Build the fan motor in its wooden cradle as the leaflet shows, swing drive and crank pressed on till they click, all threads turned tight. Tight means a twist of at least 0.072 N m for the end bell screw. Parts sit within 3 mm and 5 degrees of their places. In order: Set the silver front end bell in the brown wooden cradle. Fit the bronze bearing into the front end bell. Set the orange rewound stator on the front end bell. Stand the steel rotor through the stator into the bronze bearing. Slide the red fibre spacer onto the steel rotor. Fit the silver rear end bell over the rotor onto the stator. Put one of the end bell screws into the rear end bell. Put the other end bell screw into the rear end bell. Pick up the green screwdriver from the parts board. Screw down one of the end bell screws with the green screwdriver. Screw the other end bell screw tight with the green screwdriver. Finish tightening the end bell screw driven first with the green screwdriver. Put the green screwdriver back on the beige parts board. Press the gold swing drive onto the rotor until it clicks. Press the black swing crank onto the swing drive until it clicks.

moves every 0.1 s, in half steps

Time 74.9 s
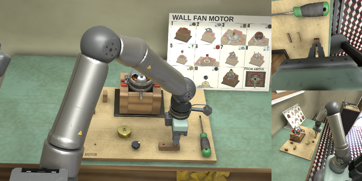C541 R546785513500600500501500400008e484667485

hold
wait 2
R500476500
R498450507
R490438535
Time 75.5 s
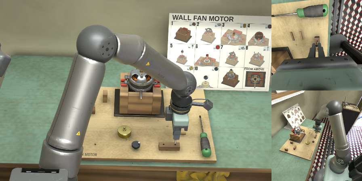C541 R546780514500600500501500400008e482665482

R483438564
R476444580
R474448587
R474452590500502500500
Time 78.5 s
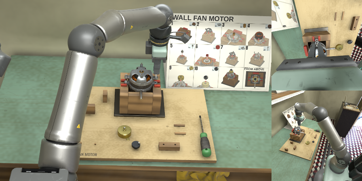C541 R529756569500600500500500400008e474677501

R500526500
R500522500e495508509
R500516500
R500510500
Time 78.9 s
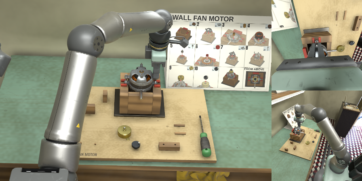C541 R529760569500600500500500400008e473678502

hold
hold
R500502500
hold
R500502500498500501510
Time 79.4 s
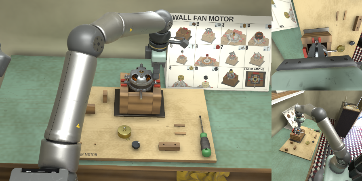C541 R529760569500600500500500400008e473678502

hold
hold
hold
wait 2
R502474499502502499500
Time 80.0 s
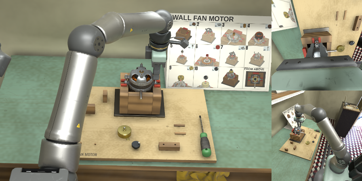C541 R529760569499600499500499400018e474678502

R505454496504504499538
R516470479517516501500
R530500464528530502500
R535514458534536506500
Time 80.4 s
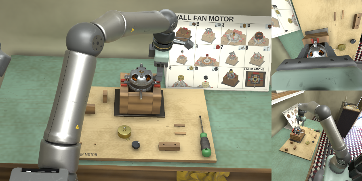C541 R533755565500599512487512401056e473672495

R533522459535536507500
R536524456536536509500
R535522455536536512500
R535522455536534514500
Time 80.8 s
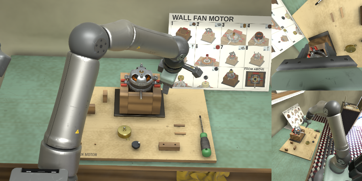C541 R541760555500592538459535416056e478664483

R535522458535532517500
R536520456535532520500
R535522455534532521500
R535520455535530523500
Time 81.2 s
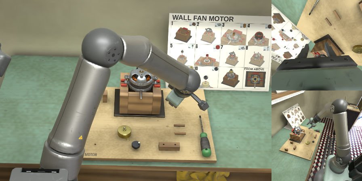C541 R549765545500579562435547440056e487662474

R534520456536526524500
R535520455536526527500
R535518455536524530500
R537518453536522530500
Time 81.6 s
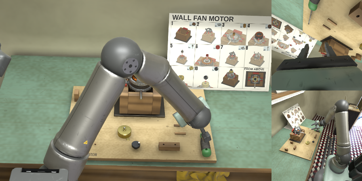C541 R555769536500562579418545465056e499666470

R538518452536520530500
R535518452535516533500
R535518452537514534500
R535518452535512536500
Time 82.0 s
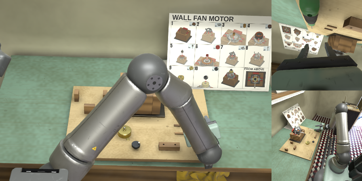C541 R564773524500535594404527490056e516676466

R535518452535510536500
R531520456533508533500
R526524460529506528500
R516522476517502517500
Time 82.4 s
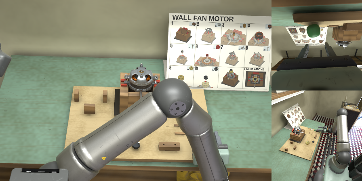C541 R571777515501511599400503500056e531690459

R508518491506500508500
hold
hold
R500500500
